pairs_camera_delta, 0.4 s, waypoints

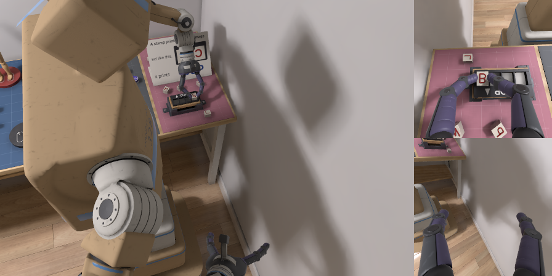R 79 271 826, 32 -20 93, 95 8 -31, 126, tips 0 -74 146, 0 74 147. L -56 -181 1341, 15 92 35, -95 23 -22, 14, tips 0 15 144, 0 -16 145. Base. Camera 1090, 6 -55 -83

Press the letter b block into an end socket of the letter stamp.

R: position x=+3 y=-3 z=+2 rotation rx=-0.1 ry=+0.0 rz=+0.0 | L: position x=+0 y=-3 z=-3 rotation rx=+0.5 ry=-0.6 rz=+0.3 grip=-14 thumb thumb_x=+0 thumb_y=-36 thumb_z=-22 index index_x=+0 index_y=+50 index_z=-40 | base forward=+0 left=+0 turn_left=+0.0
